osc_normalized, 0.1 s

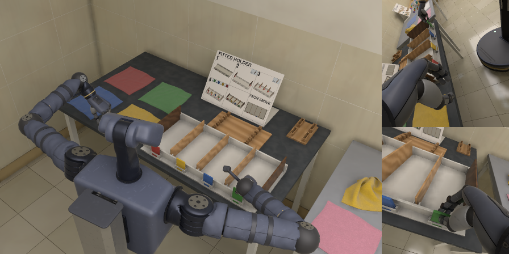R 459 -246 79, 8 34 -94, 97 -24 0, 1, tips 14 37 124, 24 52 125, 6 54 125, -10 43 56, -22 42 51. L 449 450 184, 0 0 -100, 2 100 0, 26, tips 15 -27 124, 23 -68 125, 6 -67 125, -10 -40 66, -21 -39 59. Base. Camera -564 -505 1336, 68 33 -66, 45 -89 2

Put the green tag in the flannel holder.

[0.001, 0.000, -0.009, 0.000, 0.000, 0.000, 1.00, 0.000, 0.000, 0.000, 0.000, 0.000, 0.000, 0.000, 0.000, 0.000, 0.000, 0.000, 0.000, 0.000, 0.000, 0.000, 0.000, 0.000, 0.000, 0.000, 0.000, 0.000, 0.47, 0.000, 0.000, 0.000, 0.000, 0.000, 0.000, 0.000, 0.000, 0.000, 0.000, 0.000, 0.000, 0.000, 0.000, 0.000, 0.000, 0.000, 0.000]
